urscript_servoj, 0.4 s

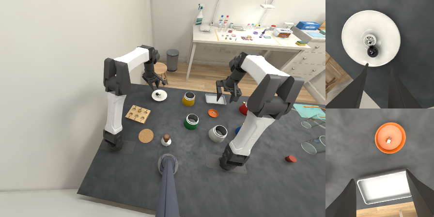R joints 0 24 77 79 89 -1, 395 -296 117, 1 2 -100, -2 100 2, 75. L joints 16 35 64 76 91 61, 455 150 96, 8 -1 -100, -71 70 -6, 34. Camera -88 11 635, 57 9 -81, 16 -99 0
servoj([0.0014, 0.4109, 1.3413, 1.3833, 1.5468, -0.0195]) # right
rq_move(0) # right
servoj([0.2765, 0.6106, 1.1181, 1.3337, 1.5812, 1.0655]) # left
rq_move(141) # left

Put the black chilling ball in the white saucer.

halt
